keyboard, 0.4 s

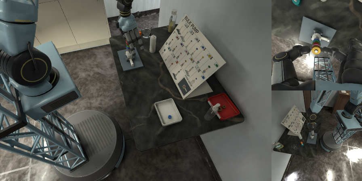R -74 642 796, 0 100 1, 55 1 -83, 35, tips 0 -31 158, 30 108 170, 0 27 160, -30 111 168. Camera 1551, -3 83 55, 100 4 0

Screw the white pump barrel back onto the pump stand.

> x1 thumb 0 1 0 index 0 8 -6 middle 0 -1 0 ring 0 6 -5
